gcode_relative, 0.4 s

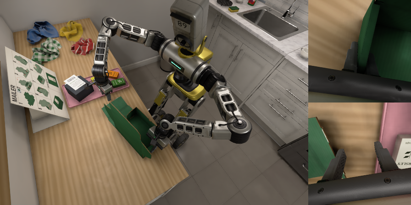R 472 -205 51, 0 0 -100, 2 -100 0, 55. L 473 220 24, 44 2 -90, 5 -100 0, 9. Base. Camera 700 410 864, -43 -39 -81, -75 66 7

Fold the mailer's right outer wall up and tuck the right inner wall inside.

T1 G91 G1 X0.4 Y31.5 Z-10.6 A14.3 B0.6 C0.7 S54.5
T2 G91 G1 X0.0 Y0.0 Z0.0 A0.0 B0.0 C0.0 S8.1
